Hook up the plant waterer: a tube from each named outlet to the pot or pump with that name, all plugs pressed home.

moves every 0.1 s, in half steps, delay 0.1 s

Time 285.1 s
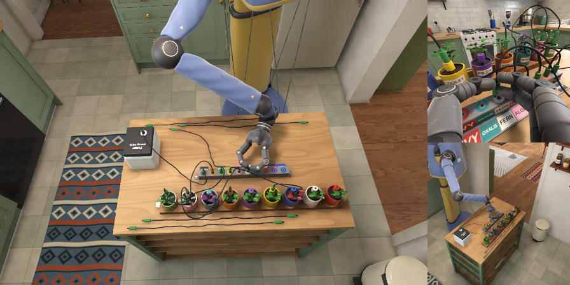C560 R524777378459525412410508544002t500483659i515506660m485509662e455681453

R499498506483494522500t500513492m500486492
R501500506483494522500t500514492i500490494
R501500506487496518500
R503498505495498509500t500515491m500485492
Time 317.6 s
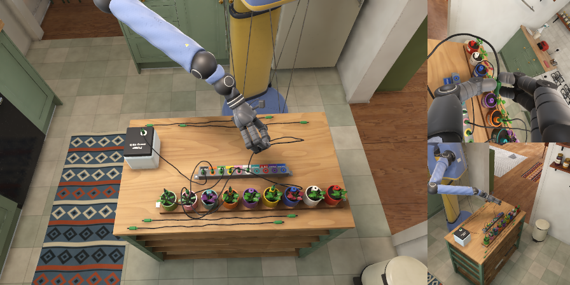C560 R541719369554552434459448425003t500485659i515508660m485512661e407647487

R597448445483506477500
R597452445483508477500t500521486i500484490m500481489e553522439
R601456444482508473500e564530434
R603460444482510471500e570542435
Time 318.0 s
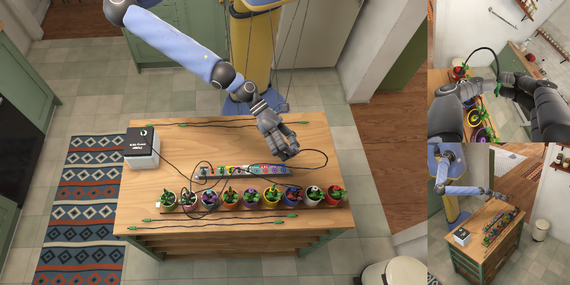C560 R562708356559534427446448433002t500485659i515508661m485512661e419652473

R605470446482514469500t500522485i500483489m500479488e580552433
R601496454483520465500
R596522463485524462500t500523484i500482488m500479487
R575558480489530460500
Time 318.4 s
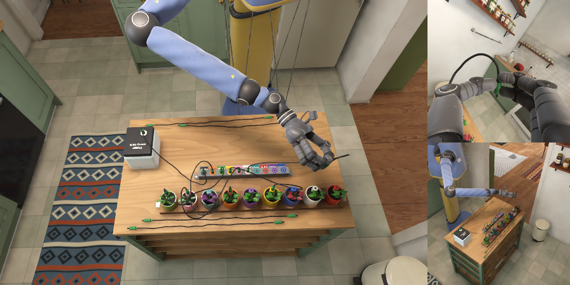C560 R584706344554511417427458446002t500485660i515508661m485512661e439666459

R553592499494536459500t500524483i500482487m500478487e614632468
R528616518497538461500e609634483
R510624530503538466500t500525482i500481487m500477486e603632498
R497626534504536470500e598626510
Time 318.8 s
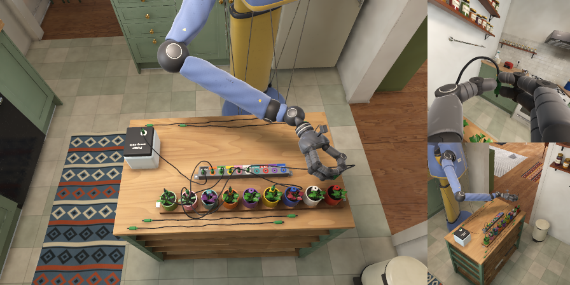C560 R591728345533499406407481468002t500485660i515508661m485512661e460692455

R491628535506536473500e598620518
R490616529505534478500e596608522
R493600523504532484500e592592521
R496580516501526492500e578570517
